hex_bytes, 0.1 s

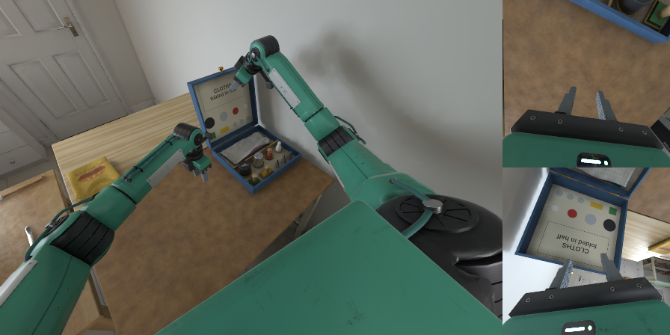R -59 363 773, -48 71 51, -45 30 -84, 56. L -202 609 485, 0 100 0, 79 0 -61, 40. Base. Head -31 49. Camera 1518, 0 75 66, 100 0 0

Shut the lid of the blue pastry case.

7917A983D8087BC8B87D5800800800800800800A2B800800800800800
